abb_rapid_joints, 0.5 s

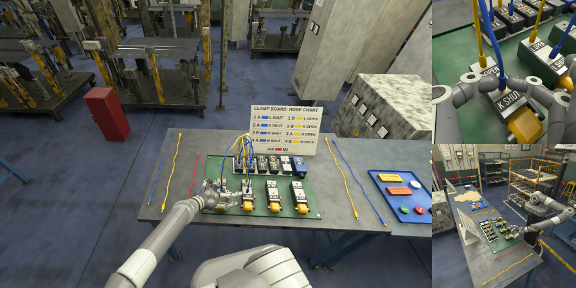R joints -98 95 -60 129 53 19 147, 504 -3 91, 53 -70 -47, -80 -60 0, 9, tips 0 -19 159, 30 95 176, 0 13 161, -30 94 176. Torso joints 893. Base. Head -13 45. Camera 19 139 905, 69 -16 -71, -22 -97 0
MoveAbsJ [-97.7,95.1,-60.0,129.4,53.5,19.5,147.3], vmax, fine, tool0;
g_MoveTo 8.9;
Set_thumb [0.0,-19.1,158.9];
Set_index [30.3,95.0,175.9];
Set_middle [0.0,13.1,160.9];
Set_ring [-30.3,94.1,176.1];
Set_torso [893.1];
Set_base [0.0,0.0,0.0];
Set_head [-12.9,45.2];

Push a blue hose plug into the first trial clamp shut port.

MoveAbsJ [-97.1,94.0,-60.7,130.1,53.5,18.8,146.3], vmax, fine, tool0;
g_MoveTo 24.3;
Set_thumb [0.0,-24.8,158.1];
Set_index [30.3,120.1,160.9];
Set_middle [0.0,22.7,159.9];
Set_ring [-30.3,121.2,160.1];
